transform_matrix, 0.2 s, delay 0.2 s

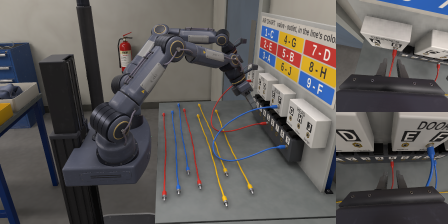R 645 80 167, 53 -11 -84, 1 -99 13, 24. L 660 340 236, 52 5 -86, 11 -99 0, 27. Base. Camera 255 -1045 639, 1 92 -40, 100 -2 -3
right matrix: 0.851 0.013 0.525 0.645 0.081 -0.991 -0.107 0.080 0.519 0.134 -0.844 0.167; gripper: 0.024
left matrix: 0.850 0.107 0.515 0.660 0.093 -0.994 0.054 0.340 0.518 0.002 -0.855 0.236; gripper: 0.027
base: 0.000 0.000 0.000

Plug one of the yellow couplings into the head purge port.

right matrix: 0.860 -0.046 0.509 0.597 0.029 -0.990 -0.139 0.073 0.510 0.135 -0.850 0.237
left matrix: 0.806 0.343 0.482 0.627 0.296 -0.939 0.173 0.349 0.513 0.003 -0.859 0.235; gripper: 0.031
